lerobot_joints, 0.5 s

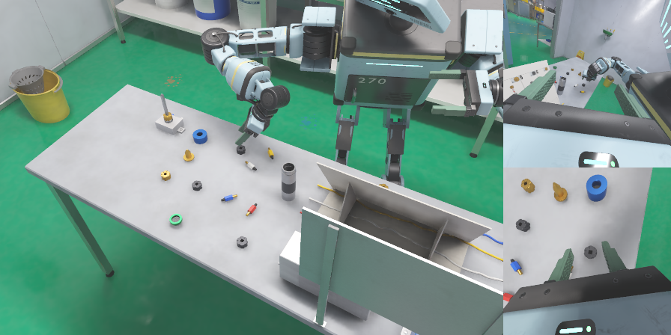R joints 124 85 -104 139 -119 111 140, 332 -473 79, 1 -57 -82, -100 -2 0, 54. L joints 83 32 -19 118 -68 65 -10, 430 70 381, -1 -100 -7, -99 0 14, 110. Torso joints 379. Camera 1354 -200 1073, -66 -16 -74, -17 98 -6
{"right_j1.pos": 124.0, "right_j2.pos": 85.3, "right_j3.pos": -104.4, "right_j4.pos": 138.7, "right_j5.pos": -118.8, "right_j6.pos": 111.2, "right_j7.pos": 139.8, "right_grip.pos": 49, "left_j1.pos": 83.5, "left_j2.pos": 31.7, "left_j3.pos": -18.8, "left_j4.pos": 118.5, "left_j5.pos": -68.4, "left_j6.pos": 64.6, "left_j7.pos": -10.2, "left_grip.pos": 100, "t1.pos": 379.5}

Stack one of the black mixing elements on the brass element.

{"right_j1.pos": 116.8, "right_j2.pos": 84.5, "right_j3.pos": -108.1, "right_j4.pos": 135.7, "right_j5.pos": -126.3, "right_j6.pos": 104.1, "right_j7.pos": 142.2, "right_grip.pos": 49, "left_j1.pos": 83.5, "left_j2.pos": 31.7, "left_j3.pos": -18.8, "left_j4.pos": 118.5, "left_j5.pos": -68.4, "left_j6.pos": 64.5, "left_j7.pos": -10.2, "left_grip.pos": 100, "t1.pos": 379.4}
